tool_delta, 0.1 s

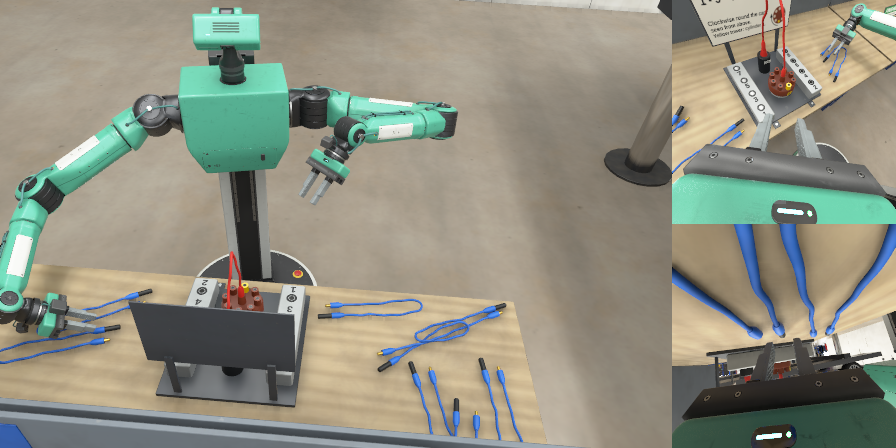R -616 1175 901, 78 58 24, -28 -2 96, 28. L -37 901 1133, -51 68 -53, -72 0 70, 34. Base. Camera 1219, 3 66 75, 100 -4 0

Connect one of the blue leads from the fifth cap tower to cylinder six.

R501499502501500499500 L500500500 B500500500
